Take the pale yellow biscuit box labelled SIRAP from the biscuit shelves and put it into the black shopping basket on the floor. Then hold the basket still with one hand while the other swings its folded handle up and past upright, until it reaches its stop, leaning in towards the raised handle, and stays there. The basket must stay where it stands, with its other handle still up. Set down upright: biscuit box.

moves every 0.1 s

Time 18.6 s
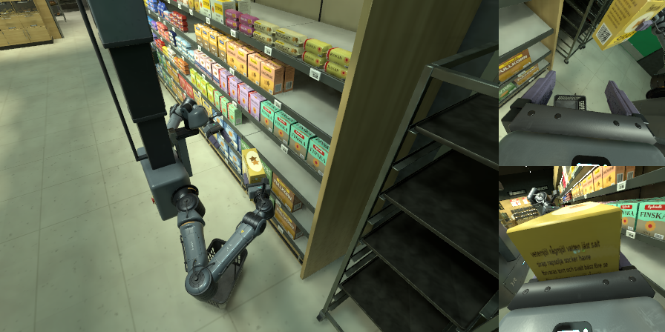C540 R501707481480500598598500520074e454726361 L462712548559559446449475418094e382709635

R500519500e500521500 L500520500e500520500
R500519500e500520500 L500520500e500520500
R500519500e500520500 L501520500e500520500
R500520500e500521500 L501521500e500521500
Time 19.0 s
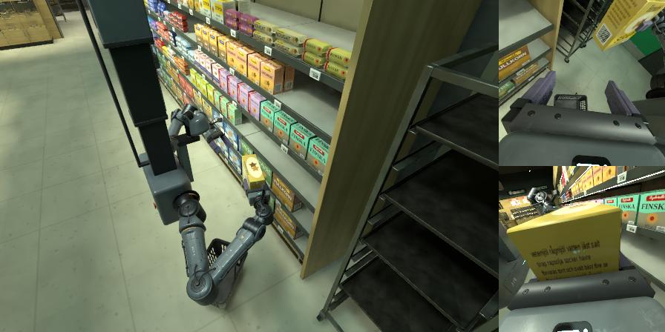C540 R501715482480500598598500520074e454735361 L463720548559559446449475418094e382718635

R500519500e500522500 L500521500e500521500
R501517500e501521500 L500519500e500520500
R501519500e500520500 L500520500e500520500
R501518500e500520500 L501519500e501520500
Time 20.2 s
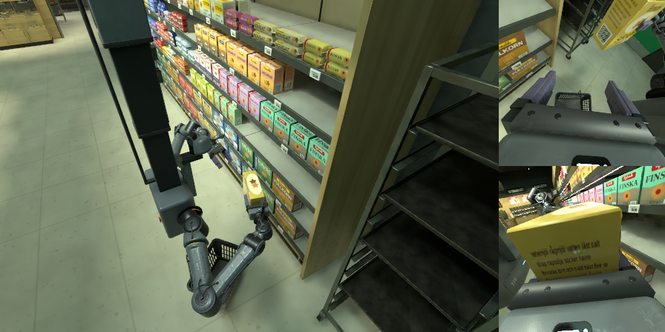C540 R501743481480500598598500520074e454763361 L463748548559559446449475418094e382746635

R500513500e501517500 L500515500e500516500
R500511500e502517500 L501512500e501514499
R500507500e501513500 L501508500e501509499
R501504500e501507500 L500505500e501506500
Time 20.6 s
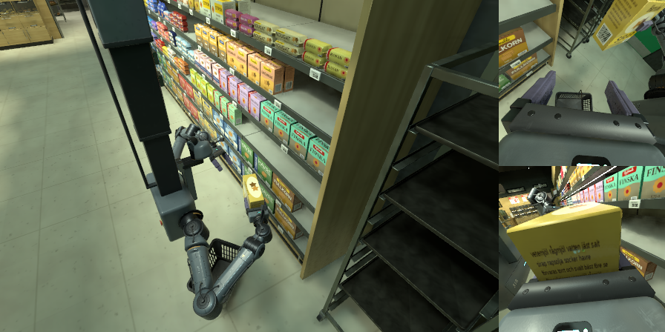C540 R501747481480500598598500520074e455770361 L462752548559559446449475417094e382752635

hold
hold
R500499500
hold
hold
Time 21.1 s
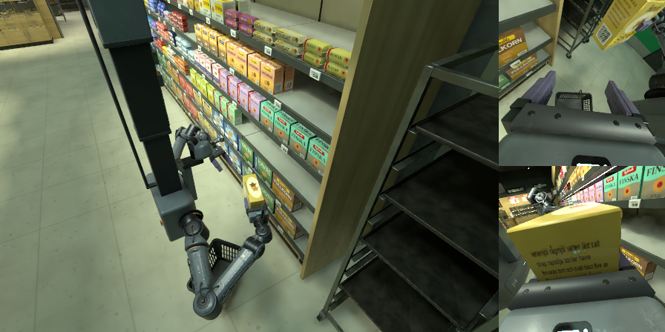C540 R501748481480500598598500520074e455770361 L462753548559559446449475418094e382752635

R497519510501499500500 L504503497501502500492
R494539521501498500500 L507506494502504501500
R492546526501497501500 L507507493503504502500
R492546525501497500500 L507507493503504501500
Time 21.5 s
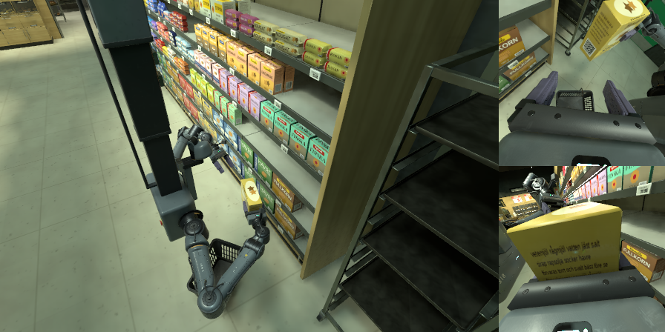C540 R498764490477499597597500523074e458768362 L465755545555562445445477420086e387752634

R492546524500497500500 L508509493503504501500
R492546523500497500500 L508511492504505501500
R492546523501497500500 L509512492504506502500
R492546524501497500500 L509514492504506502500
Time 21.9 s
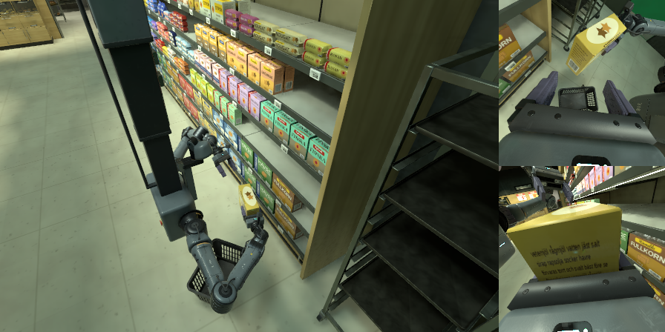C540 R495786501473499596596500527074e470767367 L469760541549567444439480423086e395751632

R492545524500497500500 L509517491505506502500
R491545524500496500500 L509519491506507502500
R491546523500496501500 L510522490507508502500
R491545523501496501500e535512530 L511527488507509502500e519494490
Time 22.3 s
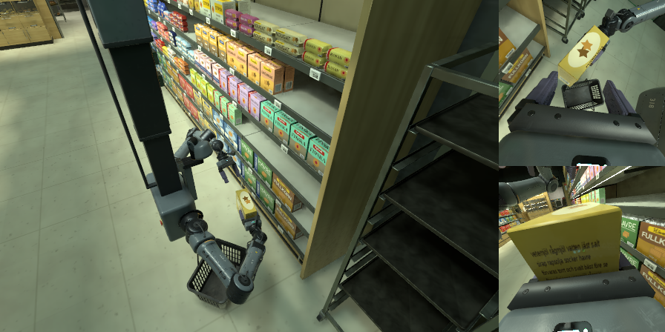C540 R491807512468500595595500532074e486771377 L473770537540574445431485429086e404751629

R491543522501495500500 L512533487508510503500e519491490
R491540520500494500500 L512537488510511503500e525494487
R491536517500495500500 L513541487511512502500e530498484
R493529514501496500500 L513543487512512501500e531500482
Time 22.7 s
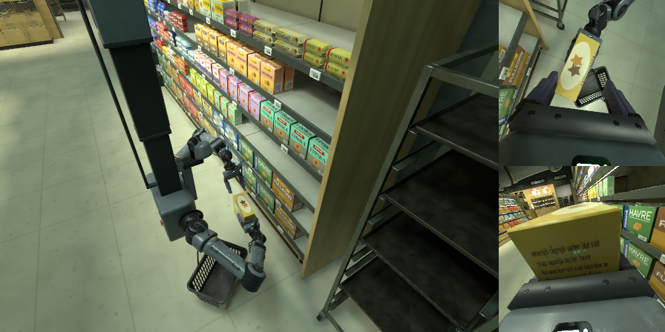C540 R487824520460500592592499540074e499777392 L478787531527583452420492441086e415748623

R494522509500496500500 L511541488511512501500e526494481
R495516506500496501500 L510538490510511501500e522492482
R497508504501497501500 L508530493508508500500e518496485
R498504502501497500500 L505522495506506500500
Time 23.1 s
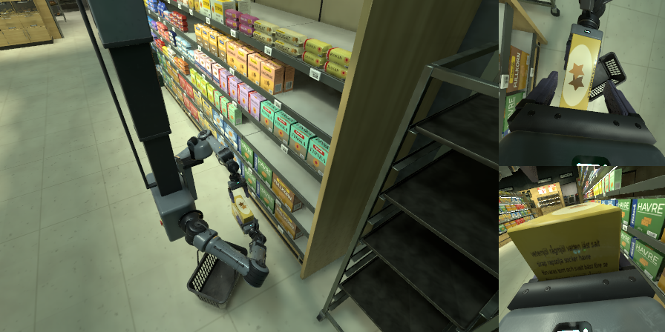C540 R485831523456500590590500544074e503781399 L482801527520589460412498452086e425746615

L503512498
hold
hold
hold
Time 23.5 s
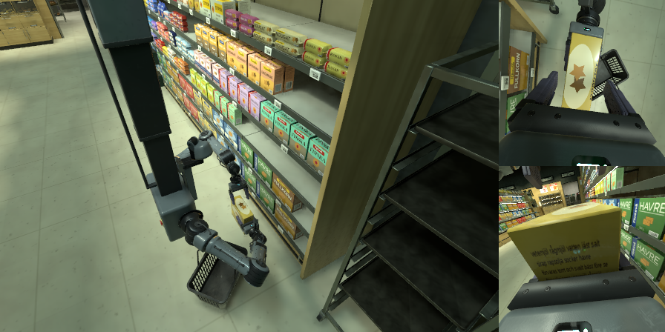C540 R485831523454500589589500546074e503781399 L483804527519590461411499454086e427747614

hold
hold
L501499500
R501498501
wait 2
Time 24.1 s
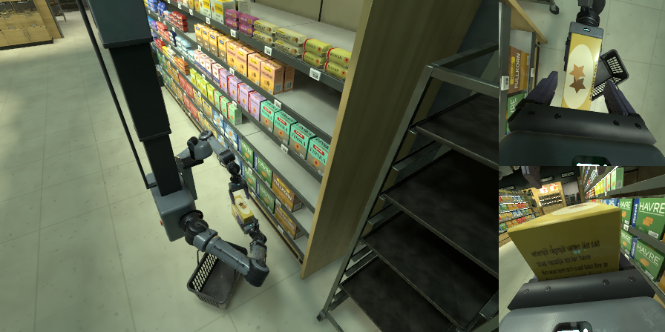C540 R485831523454500589589500546074e503781400 L483804527519590461411499454086e427747614

hold
L501513497
L503525495501500499500
L503529494
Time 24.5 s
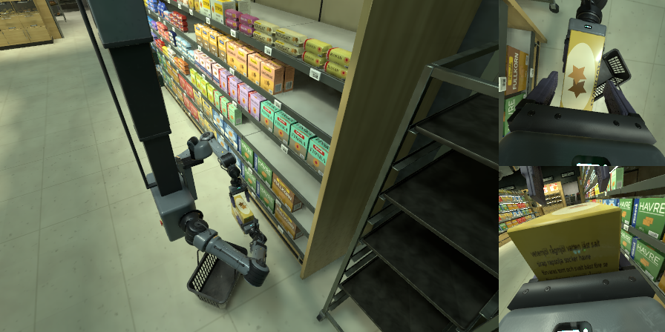C540 R485831523454500589589500546074e503781400 L484811525520590462411500454086e429749613

L503528494
L502526495
L502523496500500500496
L502518497
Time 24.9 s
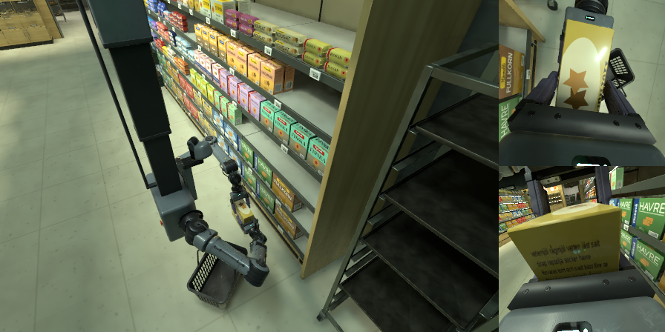C540 R485831523454500589589500546074e503781400 L484822523520590462411500455086e432756612

L502513498
L501506499
hold
L500500500500500500496
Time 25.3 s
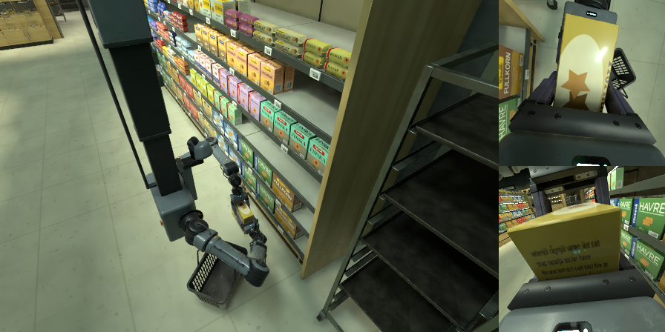C540 R485831523454500589589500546074e503781400 L484825523520590462411500454078e432758611

hold
L501500500500500500496
hold
L500500500500501500496
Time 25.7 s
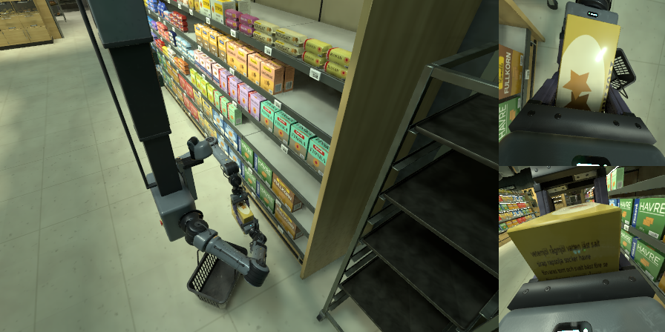C540 R485831523454500589589499546074e503781400 L485825523520590462411500454074e432758611

hold
L499500499500500500496
hold
hold
R501499501500501501521
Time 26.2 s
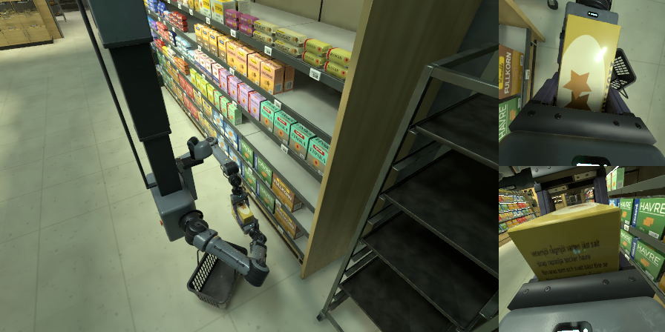C540 R485831523454500589589499546073e503781400 L485825523520590462411501454074e432758611

hold
hold
hold
hold
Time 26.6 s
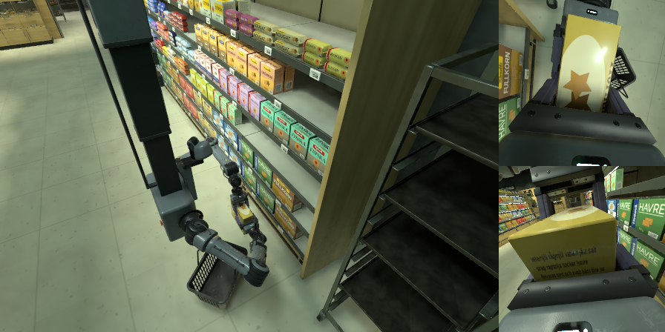C540 R485831523454500589589499546094e503781399 L484826523519591462411500454074e433759611

hold
R502501496
R511501479
R521501460499500500500
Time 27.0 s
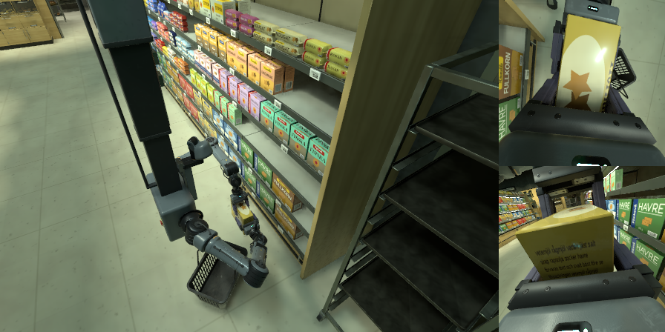C540 R487831519455499589589500545094e501780396 L485825523520590462411500454074e433759611

R524501452 L501499499
R523502454500501500500 L500501499
R519507465500503500500 L499510501500497500500
R512514477500505500500 L498522503500494500500
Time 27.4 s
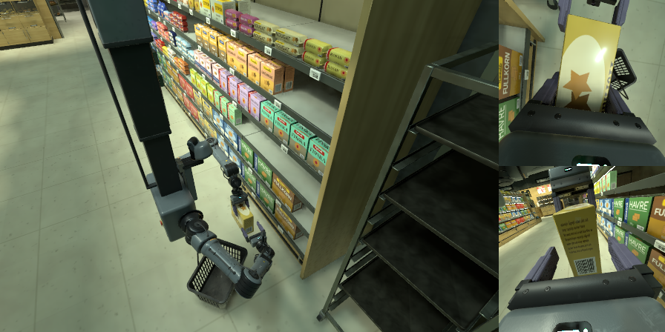C540 R497832500457501590590500543094e493777385 L485828522521590462412501453074e433760611

R503524489499507500500 L495536502500491500500
R496532495497510499500 L493544501500488500500
R490537494495513499500 L490548499500487501500e500528498
R486541490493514499500 L487549498500487501500e499528498
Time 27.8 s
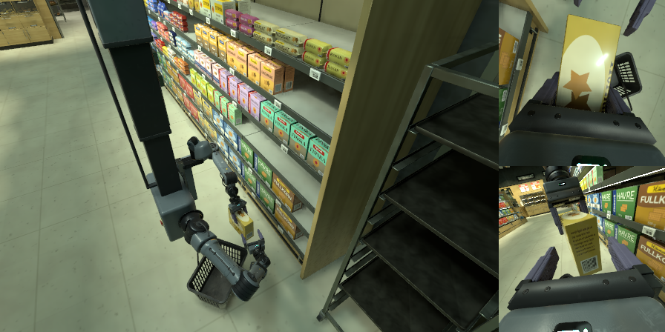C540 R495846496471505596596501529094e491780383 L482847523527590467421501438074e432772612

R484543485490514499500 L484547497500487500500
R482543481489514499500 L482544496500488500500
R480543478488514500500e487507490 L481540496500489501500
R479542476487514501500e487508491 L480537496500489501500
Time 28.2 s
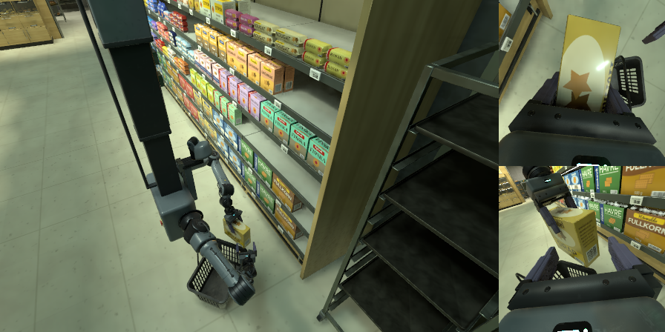C540 R488863489490518598599503510094e486783380 L476866521532590472433501426074e431787610

R479541473486514501500 L480533495500490501500
R478540472486513501500 L479530495500491501500
R478539470486512501500e490512496 L479527495500491500500
R477539469486512502500 L479526495500491500500
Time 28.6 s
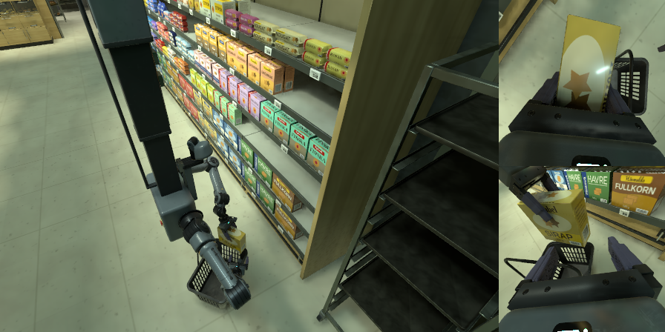C540 R477883475511541591599504486094e482788378 L466883519537590478447501415074e428799607

R476538468486512502500 L478524495499492500500
R477536468486511502500 L478522495499493501500
R478533469486510502500e490516500 L480520496500494501500
R480530471487509502500 L483516496500494500500
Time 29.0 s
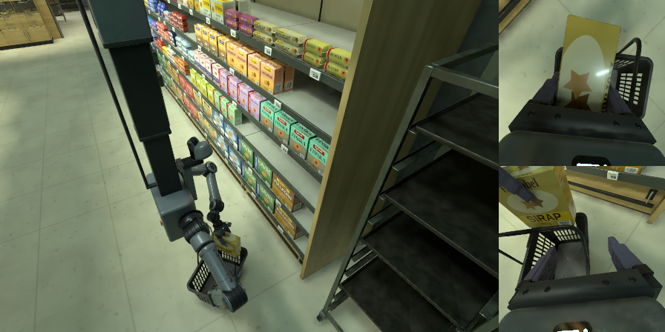C540 R467899461524560577595502469094e478795378 L456894516539590482457500410074e423808605

R484523477490507502500 L486511496500495500500
R489515485493505501500 L490507497
R495508493 L495503499500499500500
R500502498499501500500
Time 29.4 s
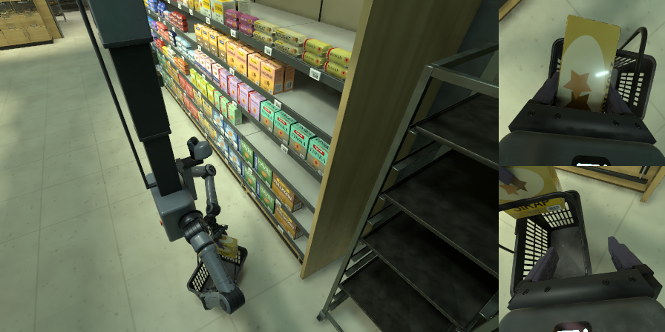C540 R461907453528568568592500462094e476799379 L451898515540590484461500408074e422811604

hold
R501500501
hold
hold
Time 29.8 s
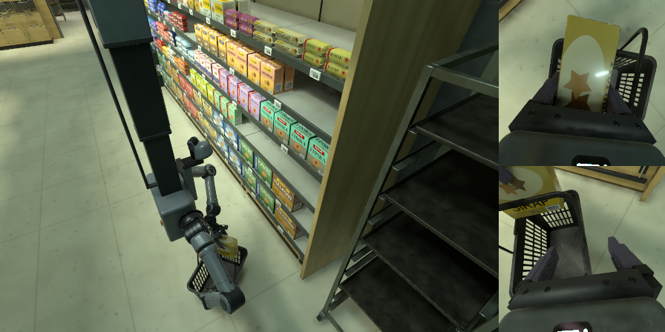C540 R462907453528568567592500461094e476799379 L452898515540590484462500408074e422811604

hold
L500497500
hold
R500501500
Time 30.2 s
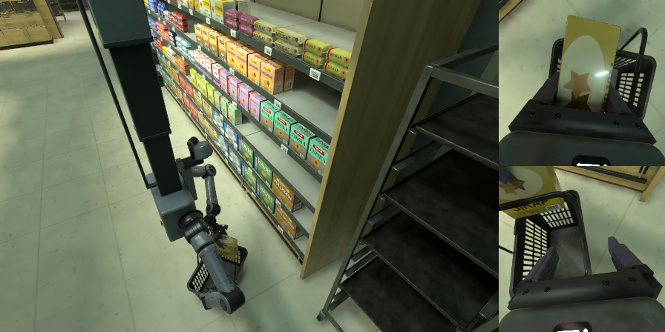C540 R461907454528568567592500461094e476799379 L452898515540590484462500408074e422811604

hold
hold
R500501501 L501516502
R501503501500500500493 L502534504
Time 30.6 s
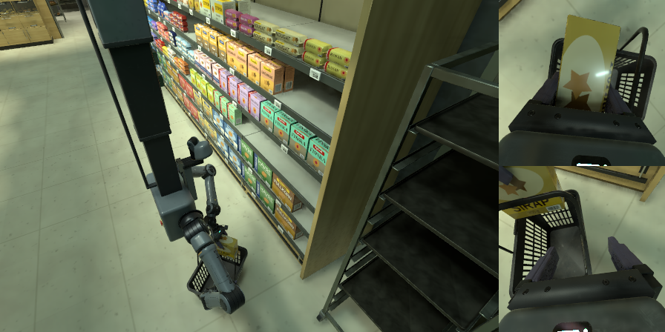C540 R461907454528568567592500461094e476800379 L452901515540590483462500408074e422812603

R501509500 L501543504
R500515500 L500545502500500501500
R500518500 L498546501e491522486
R500520500 L499547501e481528486
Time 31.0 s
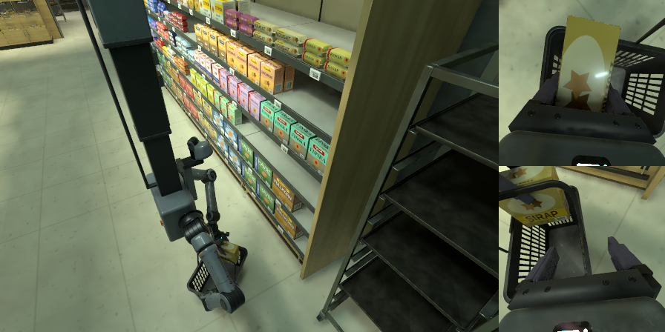C540 R462913454528568568592500461087e475805381 L453921516540590483461500408074e421818597

R500520501500500500493 L498547501e481528483
R500520501 L498547501e482527480
R501520501499499500493 L499547500e482527477
R501519501 L499547500
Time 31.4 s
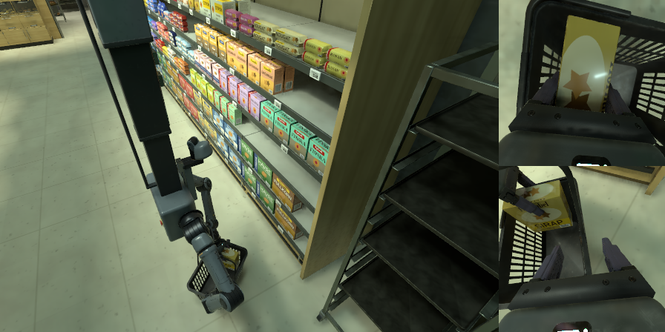C540 R461921454528568568592500461074e474811385 L452941516539590483461500408074e413831588

R501519500500500500493 L500546500e486522470
R500518500 L500544500e484522467
R500513500500500500493 L498536500
R500508500 L498526501
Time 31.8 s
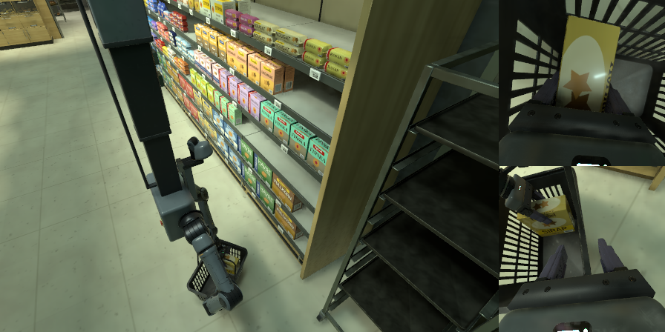C540 R462930454528568568592500462059e472817389 L452963516539590483461500408074e407840573

R501504500500500500493 L500518501
L501513501500499500520
R501500501500500500493 L501506500
L499501501501500500500
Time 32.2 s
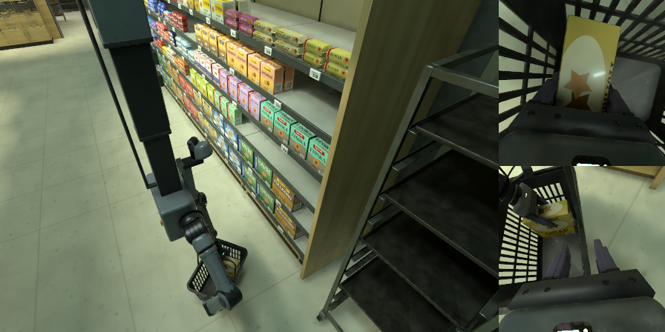C540 R462931454528568568593500462045e472818389 L452969516540590483462499407074e406842566

R500500500
hold
hold
hold
